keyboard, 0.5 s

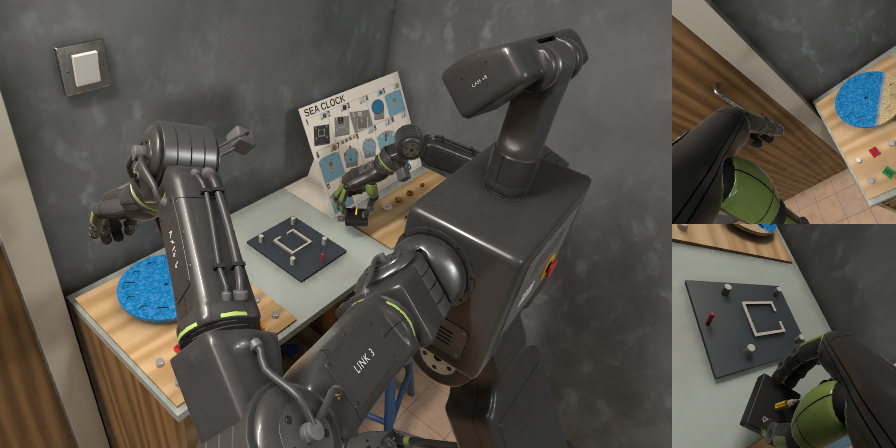R 122 777 1068, 1 100 -1, -100 1 2, 38, tips 13 18 125, 24 70 126, 6 73 126, -10 42 56, -22 42 51. L -201 482 541, 0 100 0, 78 0 -63, 96, tips 15 12 123, 21 -106 124, 4 -106 125, -13 -107 122, -28 -104 102. Base. Camera 864, 6 61 79, 100 -9 0

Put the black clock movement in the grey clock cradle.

R> a64 f1 s21 e20 x14 L> a1
